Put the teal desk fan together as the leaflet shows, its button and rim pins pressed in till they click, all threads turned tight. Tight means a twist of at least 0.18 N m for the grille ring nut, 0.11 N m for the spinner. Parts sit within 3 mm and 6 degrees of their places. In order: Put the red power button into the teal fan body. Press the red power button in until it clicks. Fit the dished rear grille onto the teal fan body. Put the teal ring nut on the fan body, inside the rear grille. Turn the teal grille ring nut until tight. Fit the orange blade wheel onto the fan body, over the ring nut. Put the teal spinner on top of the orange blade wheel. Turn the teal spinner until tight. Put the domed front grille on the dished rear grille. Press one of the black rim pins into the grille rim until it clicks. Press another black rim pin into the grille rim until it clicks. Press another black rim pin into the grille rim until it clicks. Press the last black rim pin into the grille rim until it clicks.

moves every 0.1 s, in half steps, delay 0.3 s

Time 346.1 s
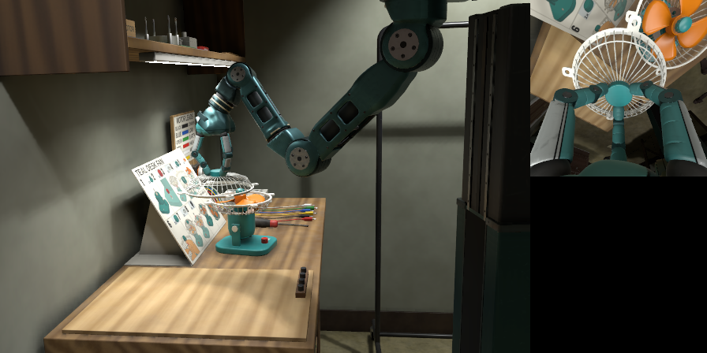C511 R470556580500600500600500506035t500474652i523513652m479512652e526546556

R517510580503492500500i486488493m514490493
R512506551501494501500i486488493m514490493
R507502526i486488493m514489493
R504500513i486488493m514489493
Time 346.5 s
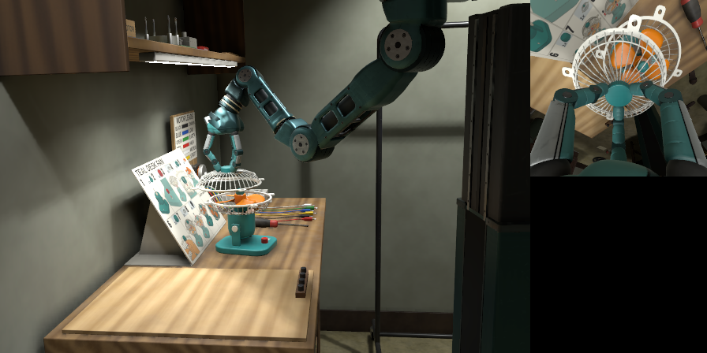C511 R475559607501600500599499515035t500474652i523513652m479512652e530540570

R502500509i487488493m513489493
Ri487488493m513489493
R501500501500498500500i487488493m513489493
R500500500i487488493m513489493
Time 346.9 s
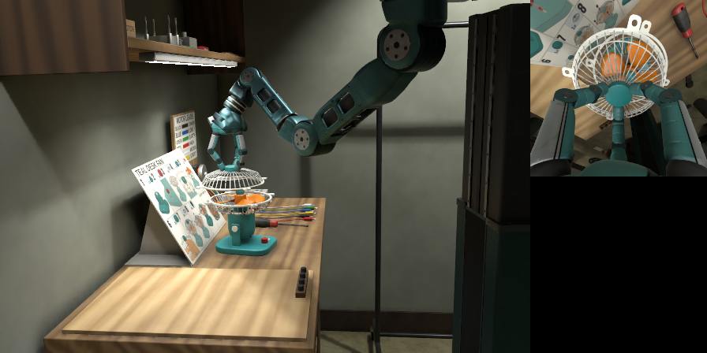C511 R476559613500600500599500517035t500474652i523513652m479512652e531537574

Ri487488493m513489493
Ri487488493m513489493
Ri487488493m513489493
Rt500515494i487488493m513489493
Ri487488493m513489493
R501500501500502500500i487487493m513489493
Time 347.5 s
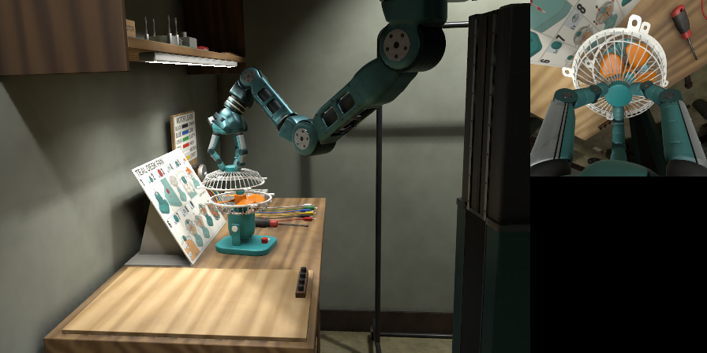C511 R476560613500600500598500518035t500474652i523513652m479512652e531537575

R511504509500504500500i487487493m513489493
R521512516500506500500i487487493m513489493
R523528519i487487493m513489493
R519542515500504500500i487487493m513489493
R511540509i487487493m513489494
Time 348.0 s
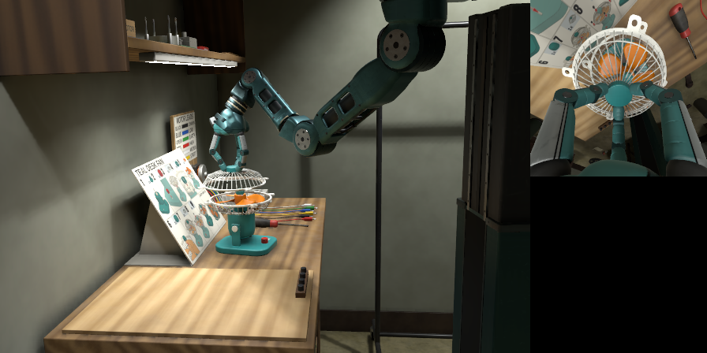C511 R478560614500600500599500516035t500474652i523513652m479512652e532537575

R503530503i487487493m513489494
R499520499i487487493m513489494
R499514499i487487493m513489493
Ri487487493m513489493
